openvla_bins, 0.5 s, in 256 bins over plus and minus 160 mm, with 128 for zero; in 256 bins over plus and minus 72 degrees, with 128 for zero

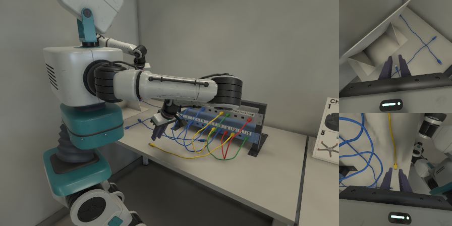R -66 119 951, -34 67 66, -74 24 -63, 23. L -206 -179 1254, -16 63 76, 95 -12 30, 23. Base. Camera 530, 0 -93 -36

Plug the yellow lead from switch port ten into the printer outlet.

118 148 149 128 118 124 46 128 128 128 128 128 128 46 128 128 128
